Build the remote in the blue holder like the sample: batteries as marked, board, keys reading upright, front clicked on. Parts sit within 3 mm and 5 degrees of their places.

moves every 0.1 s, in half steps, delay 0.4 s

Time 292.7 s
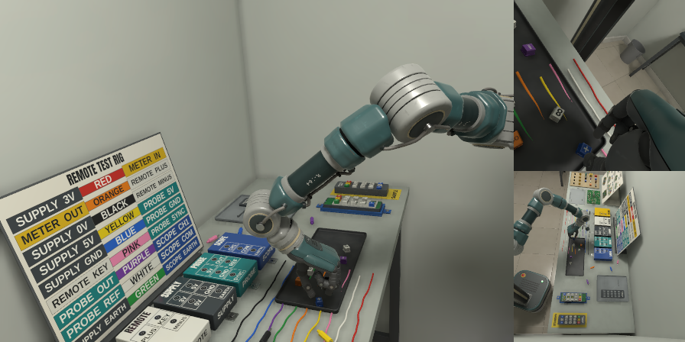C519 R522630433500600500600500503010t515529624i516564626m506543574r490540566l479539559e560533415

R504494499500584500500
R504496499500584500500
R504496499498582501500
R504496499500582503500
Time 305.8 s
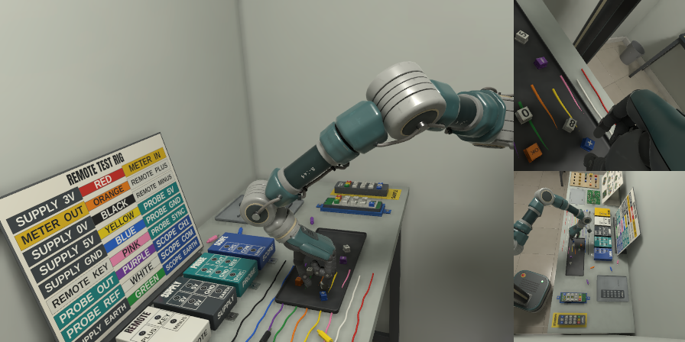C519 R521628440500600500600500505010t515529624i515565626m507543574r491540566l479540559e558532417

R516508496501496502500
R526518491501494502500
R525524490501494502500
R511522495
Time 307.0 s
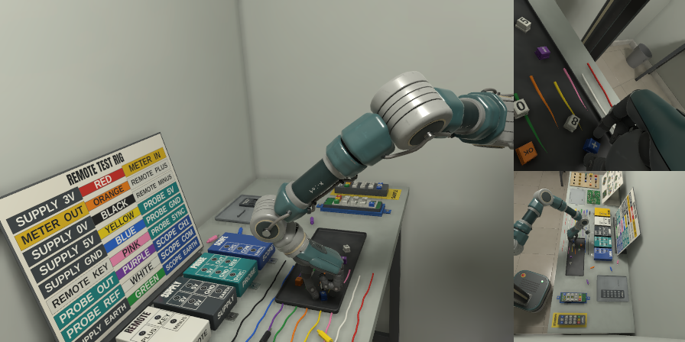C519 R524635438499600500600501509010t515529624i515565626m507543574r491540566l479540559e560536414

Rt500502500i500497500
Rt500504500i500495500
Rt500504500i500494500
Rt500504500i500494500
Rt500504500i500494500
Rt500504500i501494500
Rt501503499i501495498
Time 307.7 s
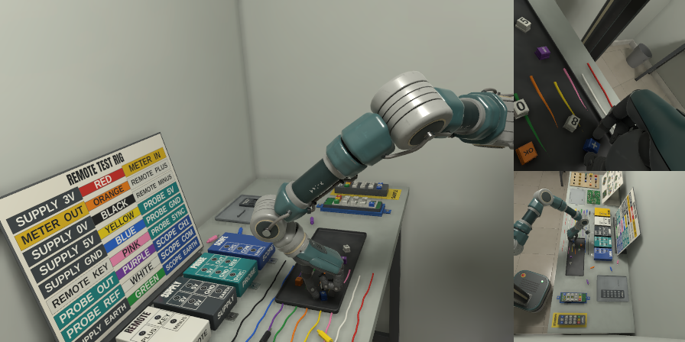C519 R524635438499600500600501509007t515531624i516563626m507543574r491540566l479540559e560536414

Rt501507497i502491496m500500498r500500498l500500499
Rt501513495i502487494m500500497r500500497l501500497
Rm500500497
R503496500i502489496m500500497r500500497
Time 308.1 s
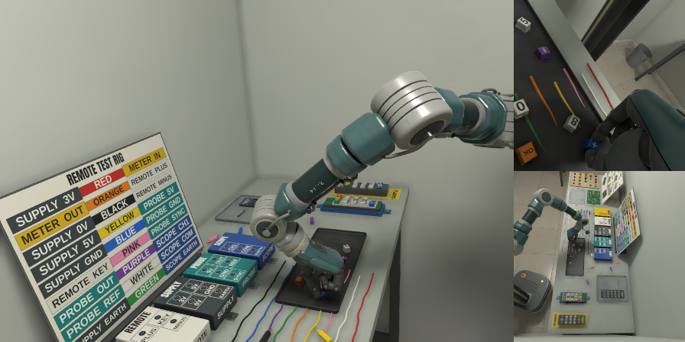C519 R524635438499600500600501509002t515534625i516558627m507543574r491540566l479540559e560536414

R503484500t502512496m500500497r499500497l500500498
R504470502500498500500m500500497l500500498
R513460518502490499500i502488496m500500497r500500497l500500498
R524458540504480499500m500500497l500501498
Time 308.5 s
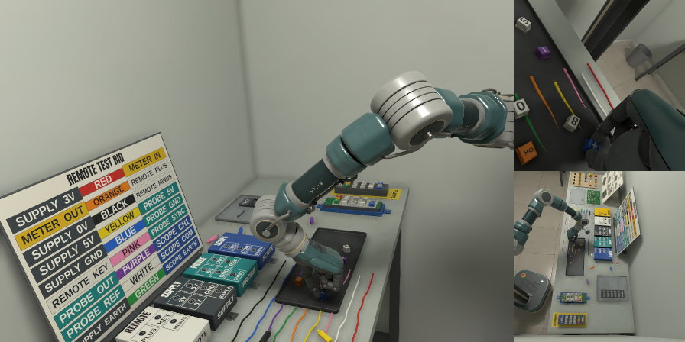C519 R524635438499600500600501509001t515534624i516556625m507544571r491540563l479540557e560536414

R540460572507474500500m500500497r500501497l500501498
R552466600507472500500e518462502
R562474618507472500500m500500497l500501498e513464508
R565478621507472500500
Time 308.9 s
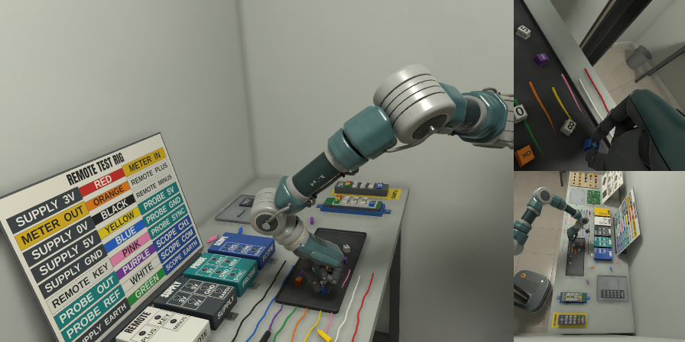C519 R525631440500600501599500511001t515534624i517557625m507544568r490540560l479540554e561532414

R566482623508472501500m500501498r500501499
R566486623508472501500
R564488624508472501500
R564490624508472501500r500502499
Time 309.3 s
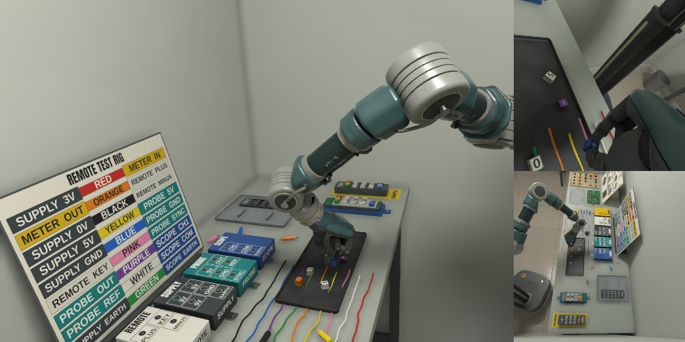C519 R534624457499600504596500529001t515535624i517557626m507544565r490541557l478541552e565524413

R565492625508470501500
R567494624508470501500
R567494624510472503500
R567496624508472504500
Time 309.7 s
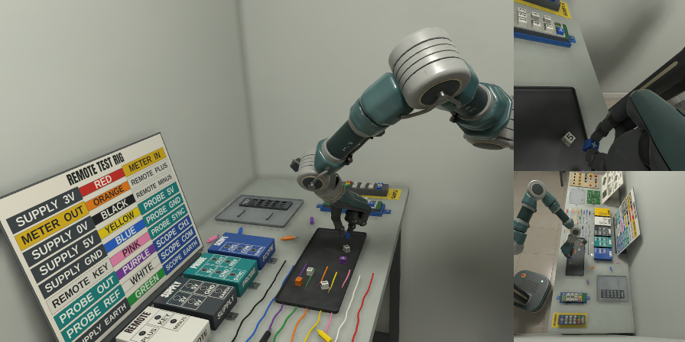C519 R547621482497600508588499547001t515535624i517557626m507545563r490542556l478541551e566520416

R565500625508472504500
R565502625508472504500
R567506627508472504500t503511497
R566510623508472504500
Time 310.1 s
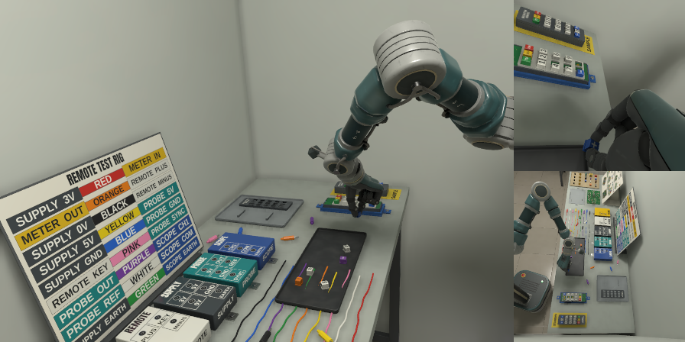C519 R559620506493599512577498564001t515535624i517557626m507545563r490543556l478542551e561517425

R556514602508472504500
R542518576506472505500
R527522545506478505500
R516526523505484504500
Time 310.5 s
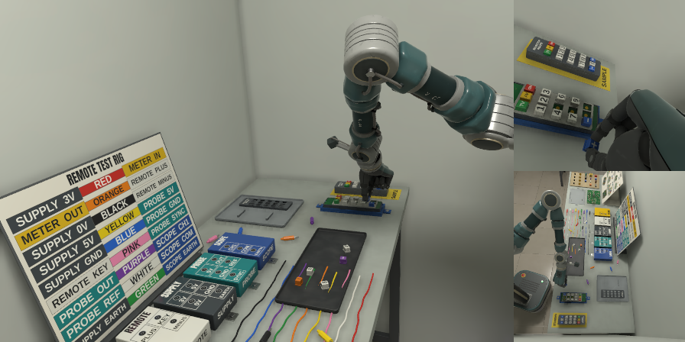C519 R572620530488598513563497577001t515535624i517557626m507545563r490543556l478542551e552513450

R507518510
hold
hold
hold
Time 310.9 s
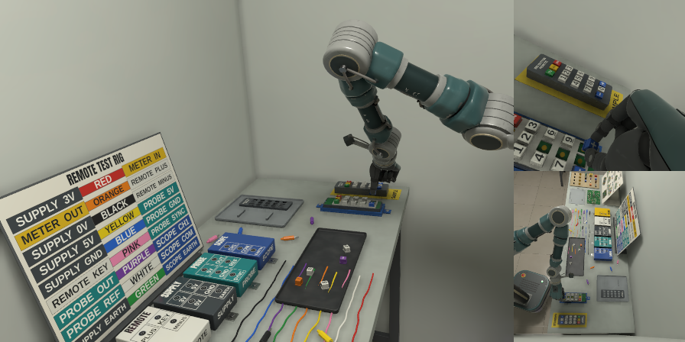C519 R580624546483598514548496587001t516534624i517556626m507545563r490543556l478542551e549515476

R500502500506502498500
R499508498511502495500
R499512498
R502516499
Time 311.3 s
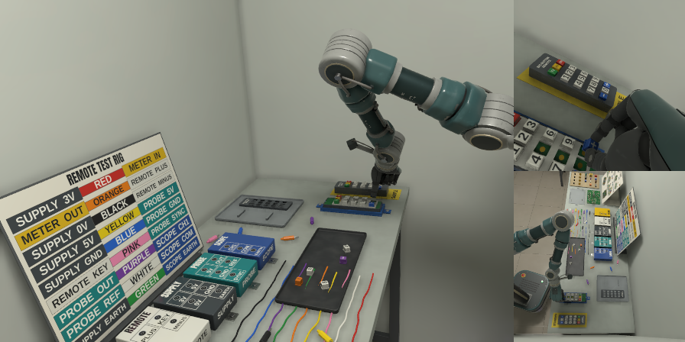C519 R581626548482597515545495589001t516534624i517556626m507545563r490543556l478542551e547518479

R503514500
R504512499
hold
R503502498
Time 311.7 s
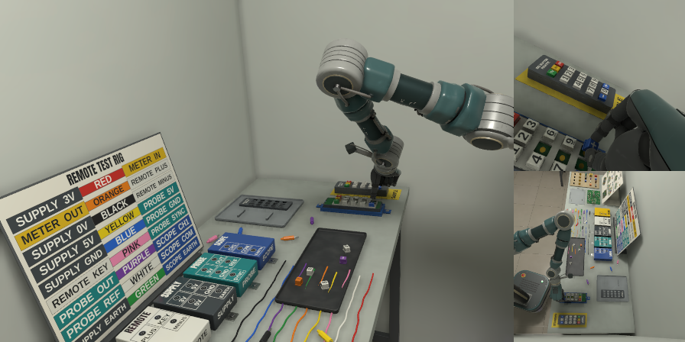C519 R580628548484597520546490588001t516534624i517556626m507545563r490543556l478542551e544524474

R502502496
R504502495
hold
R502500499499500498500
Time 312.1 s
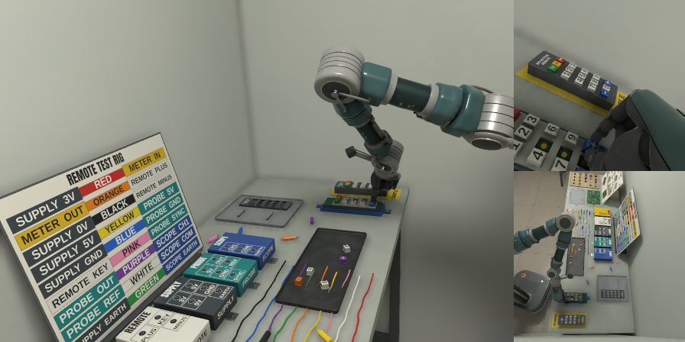C519 R581630548484597520546490588001t516534624i517556626m507545563r490543556l478542551e543526475

R498502501493500490500
R498502504487502482500
R498500504489500485500
hold
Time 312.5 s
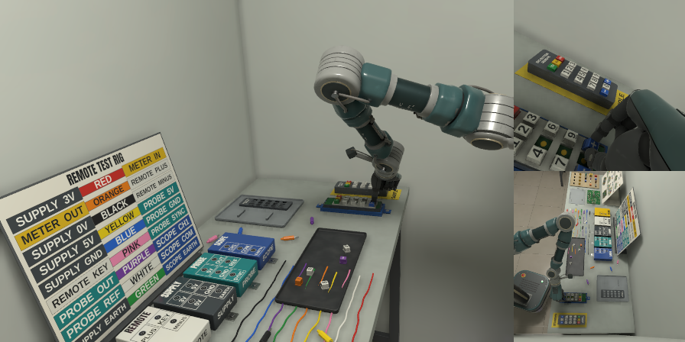C519 R581631547484597520546490588001t516535624i517557626m507545563r490543556l478542551e543526475

R502500499
hold
hold
hold
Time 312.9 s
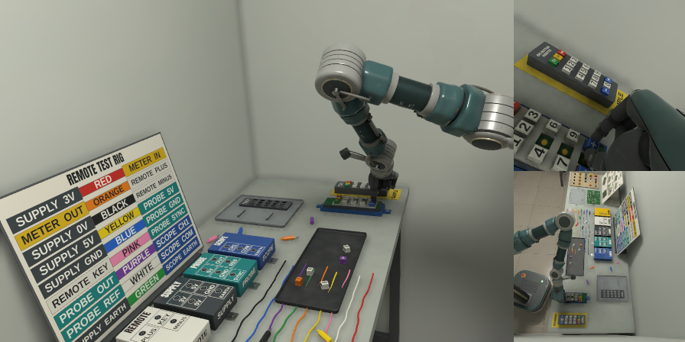C519 R580631548493599514546491589001t516534624i517557626m507545563r490543556l478542551e544525475

hold
hold
hold
hold
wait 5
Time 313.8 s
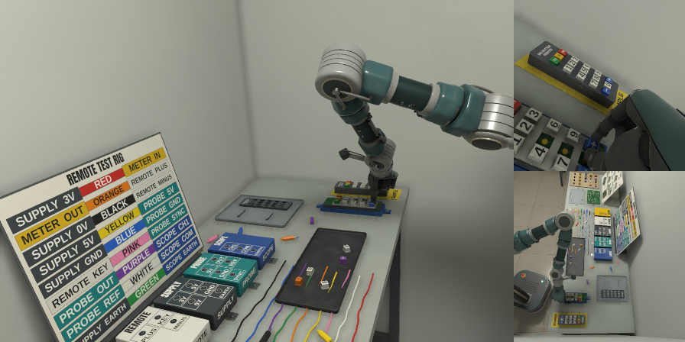C519 R580631547493599513545491589001t516535624i517557626m507545563r490543556l478542551e544525474

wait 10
Rt501508498i500491497
Rt500502499i500497499
Rt500499500i500501500
Rt500499500i501501500
Rt500498500i500502500
Rt500497500i500502500
Rt501496500i500503500
Rt501499500
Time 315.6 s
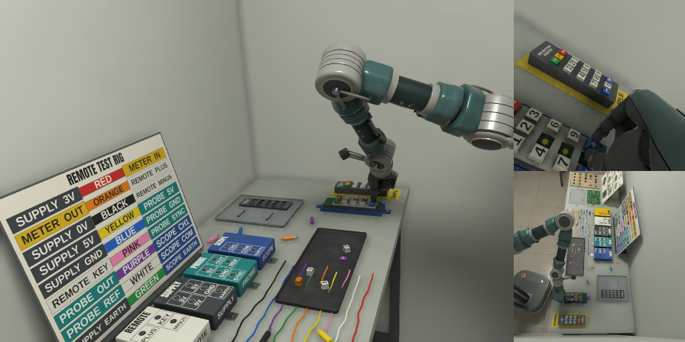C519 R580631547493599513545491589003t516534624i516558626m507545563r490543556l478542551e544525474

Rt499500500i499503499m500499505r500498504l500500503
Rt499500500m500499506r500499504l500499503
R503496500m500499504r500497504
R503486500i499501500m499500506r500499505l501498505
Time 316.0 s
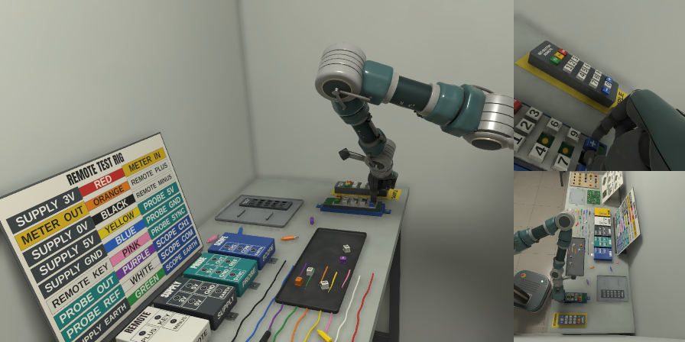C519 R580631547493599513545491589007t516531624i517561626m507545563r490543556l478542551e544525474

R503474500r500499505l500499503
R502464499m500500505l500500503
R502462499r500500502l500500502
R503474500m500500502r500500502
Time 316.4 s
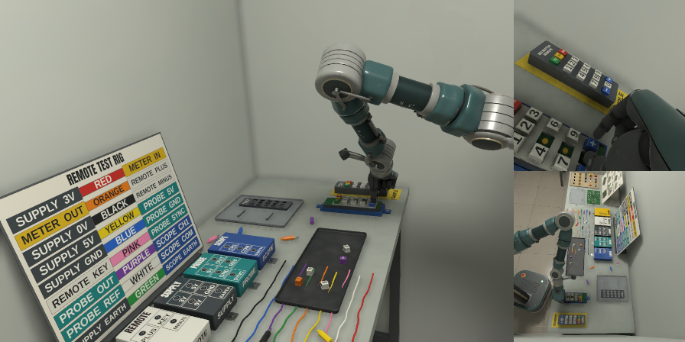C519 R580631547493599513545491589008t515530624i516564625m507544568r490541560l478541554e544525474

R503488500
Rl501500501
hold
hold
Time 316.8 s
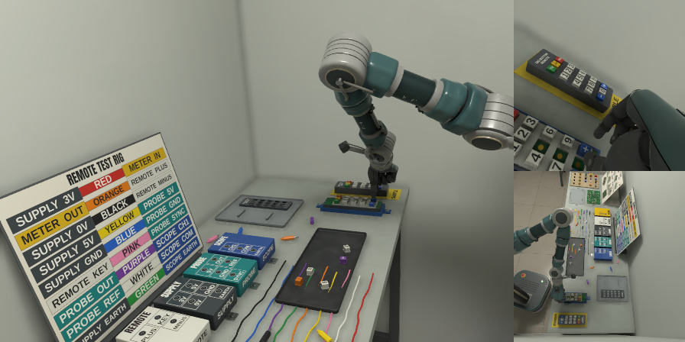C519 R580625547493599513545491589009t515530624i515564625m507543573r490540565l478540558e547519472

B499505500
B495518499
B490534499
B486547499
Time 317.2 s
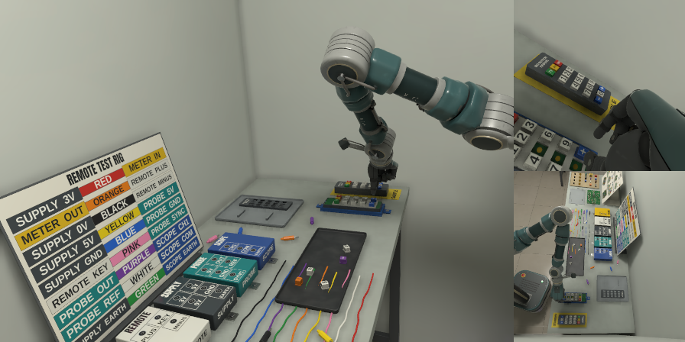C519 R580623547493599513545491589009t515530624i515564625m506543574r490540566l479539559e547517472

R510496497 B485551500
B487545499
B491530499
hold
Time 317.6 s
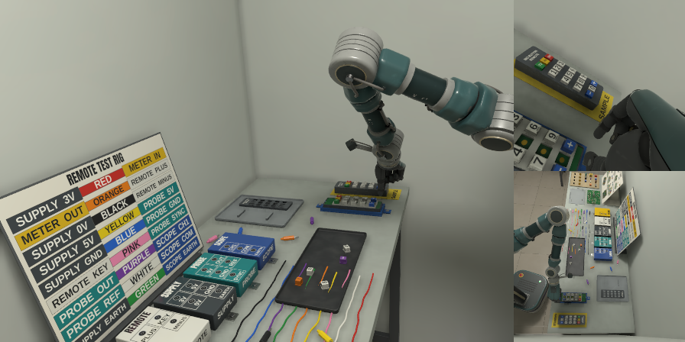C519 R588624544493599513545491589009t515530624i515564625m506543574r490540566l479539559e553517469

hold
hold
hold
hold
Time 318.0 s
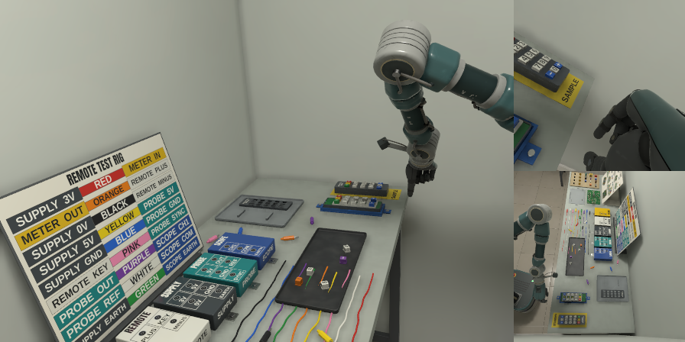C519 R605623537493599514546491589009t515530624i515564625m506543574r490540566l479539559e570517462

hold
hold
hold
hold
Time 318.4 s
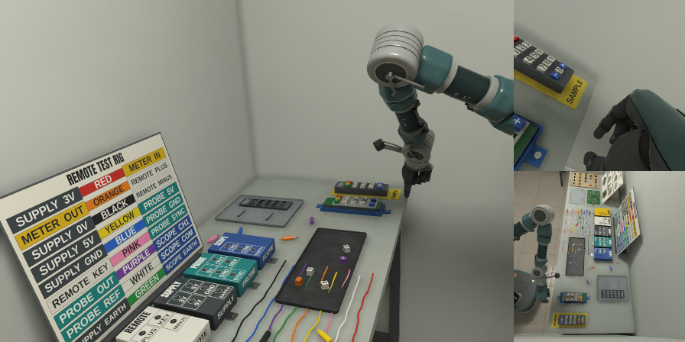C519 R603624538493599513545491589009t515530624i515564625m506543574r490540566l479539559e570518462

hold
R503488500t500499500
R502476499
R497464492500494500500
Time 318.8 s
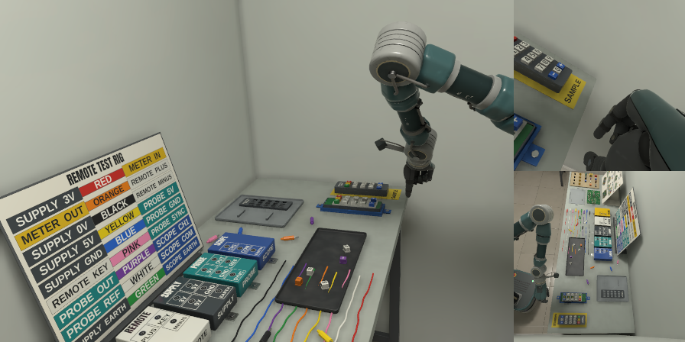C519 R603624538493599513545491589009t515530624i515564625m506543574r490540566l479539559e570517462

R488460484497486500500
R463464462496478498500
R439476443495476496500
R416488420495474496500
R405496408495472496500
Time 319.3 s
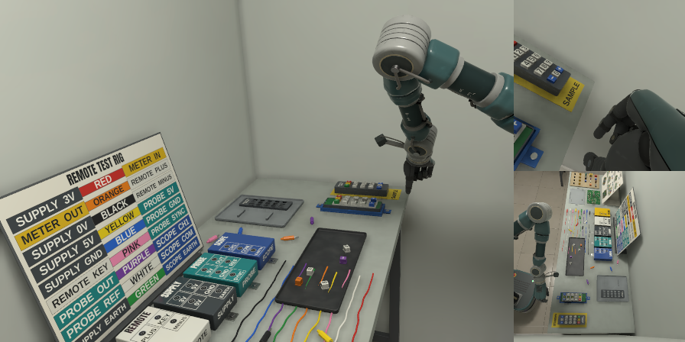C519 R603620537493599513544491589009t515529624i515564625m506543574r490540566l479539559e572514460

R398504403495472496500
R398510403495472496500
R400514405495472496500
R402518405495472496500
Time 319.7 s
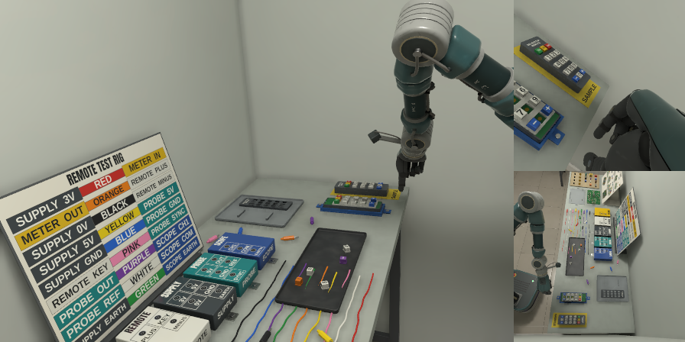C519 R592615527493599509530494595009t515529624i515564625m506543574r490540566l479539559e577507446

R402524405495474496500
R403528407495474496500
R413532417496472495500e500530466
R428534431496472495500e492532479
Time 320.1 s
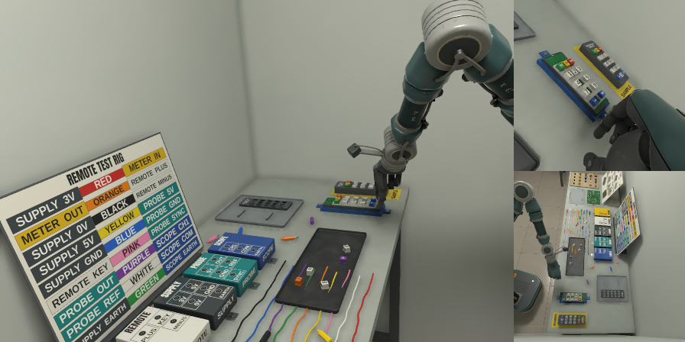C519 R571616508495600505510495599009t515529624i515564625m506543574r490540566l479539559e583508427

R452538453496478495500e485530489
R473536473496484498500e482528498
R490524490e485520503
hold
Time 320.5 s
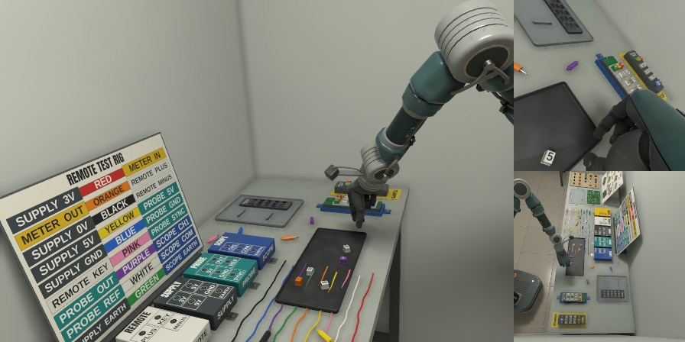C519 R552622489498600502492498600009t515529624i515564625m506543574r490540566l479539559e585513417

hold
hold
hold
R508510514
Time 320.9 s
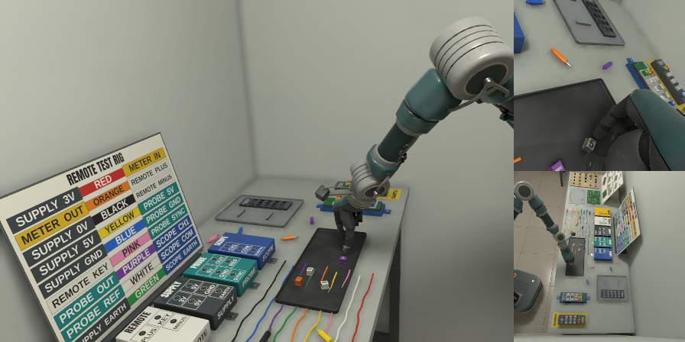C519 R545629483500600500480500598009t515529624i515564625m506543574r490540566l479539559e583518415

R514518527
R513524525
R507522510
R503520500
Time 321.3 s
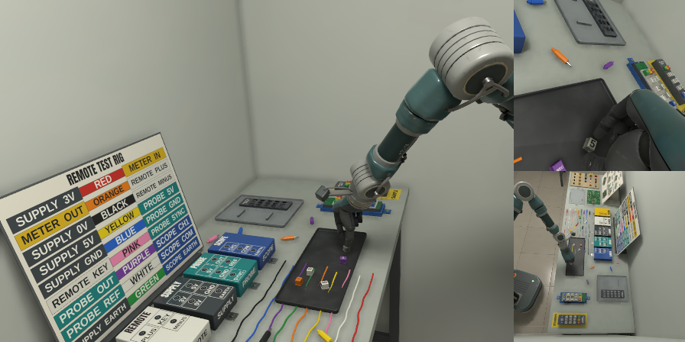C519 R545629483500600500480500598009t515529624i515564625m506543574r490540566l479539559e583518415

R504516499
R503508500500500500500
hold
hold
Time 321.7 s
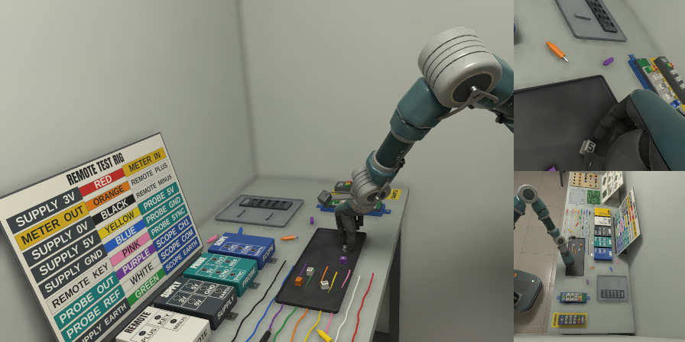C519 R546634486500600500480500598009t515529624i515564625m506543574r490540566l479539559e579521417

hold
Rt500504500i501496500
hold
Ri500496500
Rt500503500i500496500
Rt500499500i500499500
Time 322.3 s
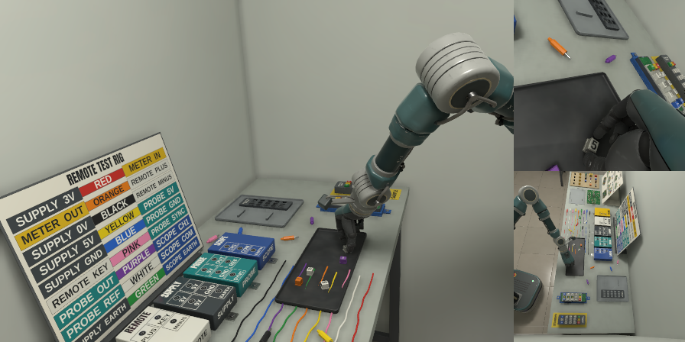C519 R546635486500600500480500598009t515529624i515564625m506543574r490540566l479539559e578523417

Rt500503499i501496499m500500499r500500499
Rt500509498i501492497m500500497r500500497l500500497
Rt501513496i502489496
R503492500m500500497r500500497
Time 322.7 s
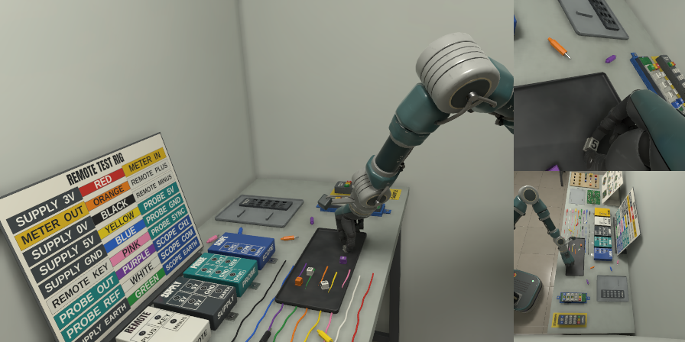C519 R546635486500600500480500598004t515533624i516560626m506543574r490540566l479539559e578523417

R503478500t501512496i501489496m500500497r500500497l501500498
R504462509502492499500m500500497l501501498
R509452523505478496500t501511497m500500497r500500497l500501498
R518452556508466494500m500500497r499500497l500500498
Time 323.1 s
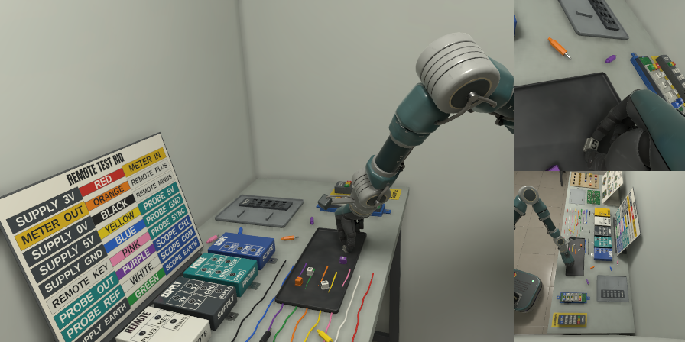C519 R546635486500600500480500598002t515534624i516559625m506543572r491540563l479539557e578523417

R527456592509460496500
R535464620509460496500i502489496m500500497r500501497l500500498
R539472630509458496500
R540480631510458497500e464498614
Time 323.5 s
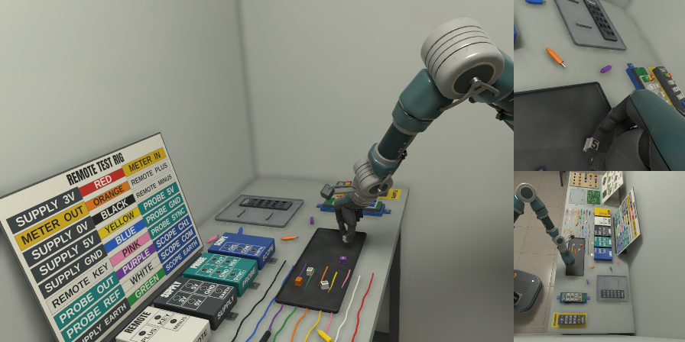C519 R547628489502600502471499596002t515534624i516559625m506544568r491540560l479540554e581518418

R541486628510458497500m500501498r499501499l500501499e464510622
R542494630512460499500e467526625
R539500630512460499500e469540625
R537510616511458502500r500502499l500501499e473556620
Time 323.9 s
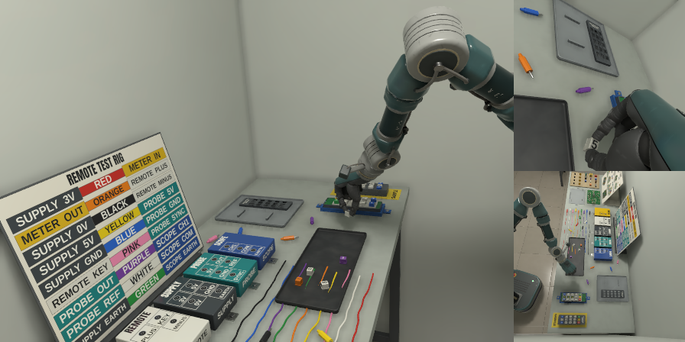C519 R554621513504600508445495583002t515534624i516559625m507544565r490541557l479540552e576513434

R529516592511458502500e479560604
R522524558510464503500
R512528531508474501500
R505524511506484501500
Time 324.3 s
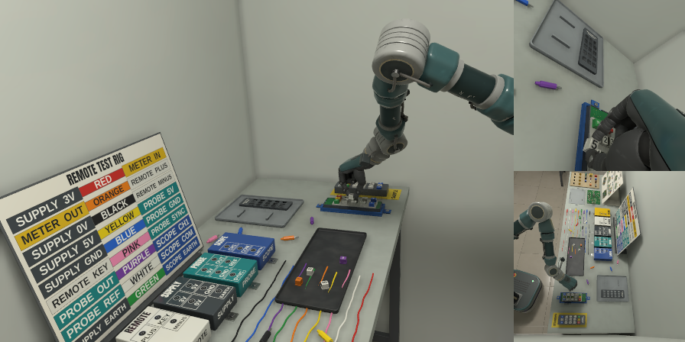C519 R561621539501599516424491564003t515534624i516559625m507545563r490542556l478541552e571516459

R501514502
hold
hold
hold
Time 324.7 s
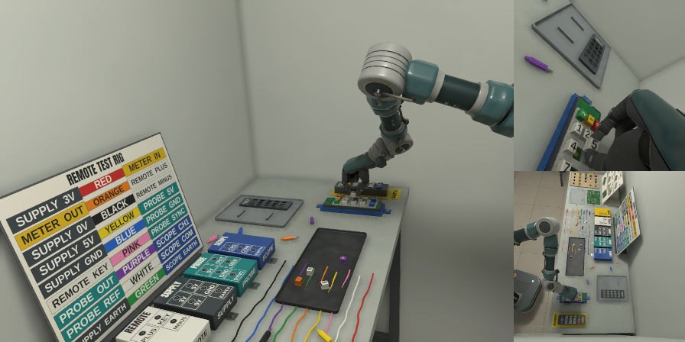C519 R565626550496598522411487544003t515534624i516559625m507545563r490543556l478542551e567527475

R506498498
R510500497500502500500
R510506497
R505512496
R502514499
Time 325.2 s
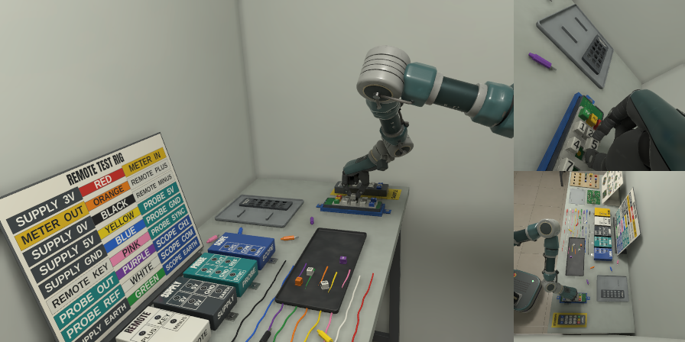C519 R564627550496597522411486543003t515534624i516559625m507545563r490543556l478542551e567528477

R500510500
R502506499t502512496
R505502496
R505502494
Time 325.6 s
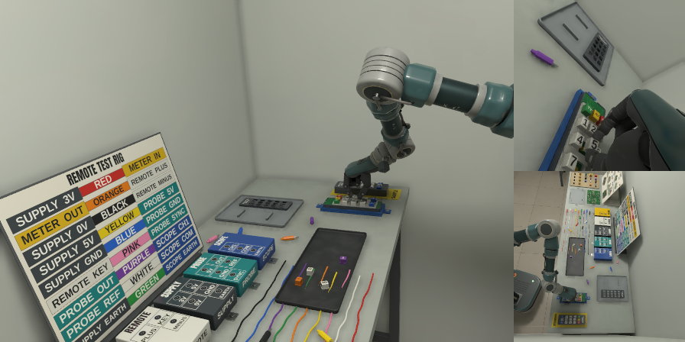C519 R565629550496597522411486544003t515534624i516559625m507545563r490543556l478542551e567529477

hold
hold
R502500499497500502500
R505502504483500507500
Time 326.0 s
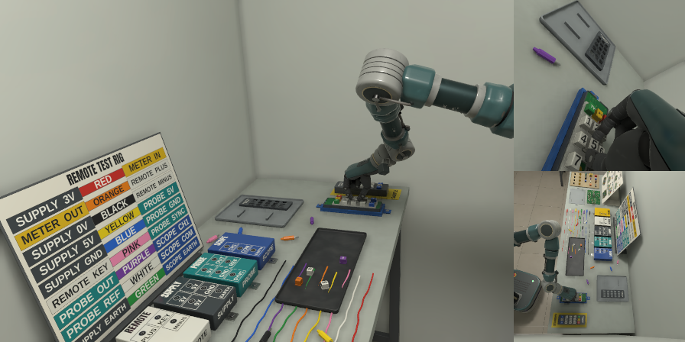C519 R566630550496597522411486544003t515534624i516559625m507545563r490543556l478542551e567530478

R506502508472498513500
R506502508475498510500
hold
hold
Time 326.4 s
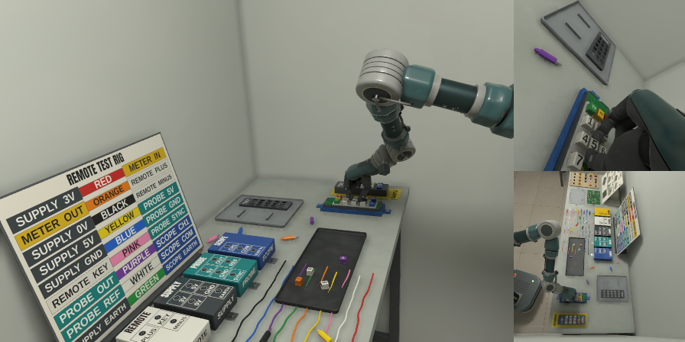C519 R566630549495598521411486544003t515534624i516559625m507545563r490543556l478542551e567530478

hold
Rt501506498i501494498
R503500498t501500500i500499500
Rt500499500i500501500
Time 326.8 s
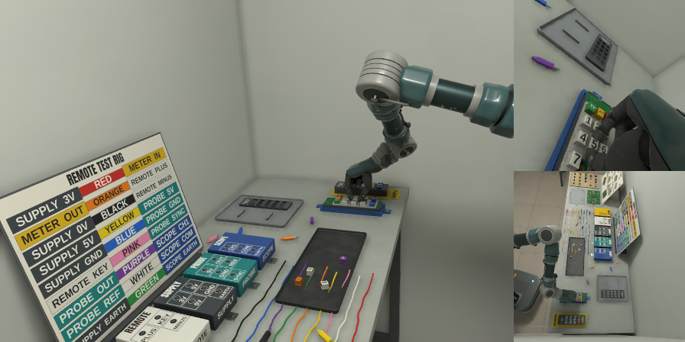C519 R566631550489599507412487545003t515534624i516559625m507545563r490543556l478542551e568531485

Rt500498500i500501500
Rt500497500i500501499
hold
Ri500501500
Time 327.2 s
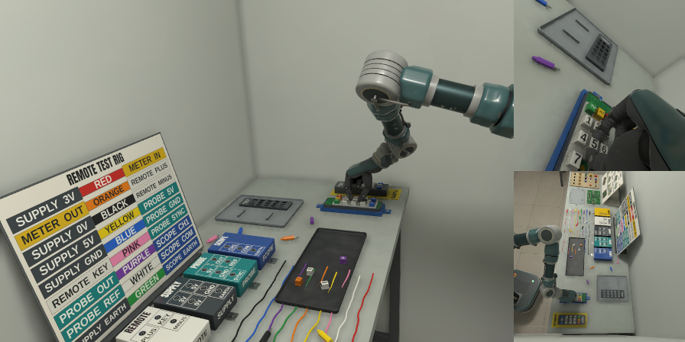C519 R566631550489599508412487545004t515534624i516561625m507545563r490543556l478542551e568531485

Rt501497500
R503498500t501497501
R503496500
R503488498t500500501
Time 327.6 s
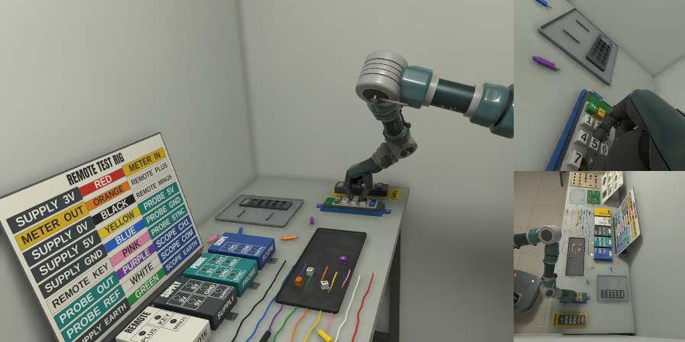C519 R566631550489599508412487545006t515533623i516562625m507545563r490543556l478542551e568531485

R503478498t499500500m500500502r500498504l500498503
R501468494500498500500i499501500m500499507r500499503l500499503e502480486
R498462487499494498500t499499500m500500505r500498507l501498505
R489460464499488498500t500499500i499501500m500500503r500500504
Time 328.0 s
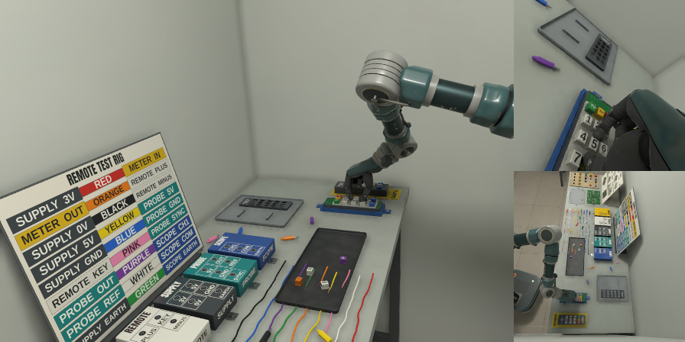C519 R566630550489599508412487545009t516530624i516563625m507545563r490543556l478542551e568531485

R478466435498484497500m500500502r500500504l500500503
R466474404498482497500r500500502l500500503
R458482383498482497500m500500502r500500502l500500502e507456417
R454488371498482497500m500500502e512454407
